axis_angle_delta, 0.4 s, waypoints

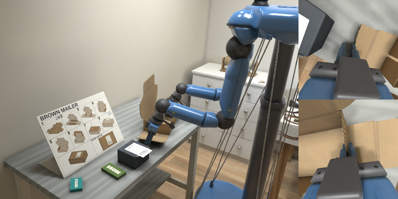R 513 -69 820, 45 6 -89, 12 -99 -1, 7. L 457 337 845, 30 7 -95, 18 -98 -1, 19. Base. Camera -22 1484 1590, 36 -85 -38, -92 -40 3

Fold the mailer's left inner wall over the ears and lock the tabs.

right position: 0.0 0.0 -0.9; rotation: -0.61 -0.56 -0.56 1.3; gripper: 0.0
left position: 0.2 -2.4 1.9; rotation: -0.96 0.17 -0.24 1.2; gripper: 2.2
base: 0.0 0.0 0.0
